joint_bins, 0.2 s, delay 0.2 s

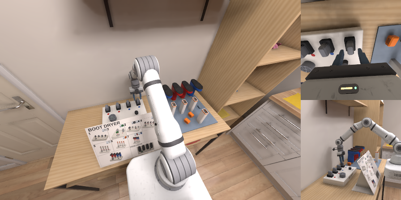R joints -5 50 83 1 57 4, 649 50 121, -17 0 -99, 0 -100 0, 44. Torso joints 581. Base. Head -17 47. Camera 0 127 792, 65 -20 -73, -29 -96 0

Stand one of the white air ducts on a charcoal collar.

134 110 140 126 132 123 102 128 128 128 128 128 128
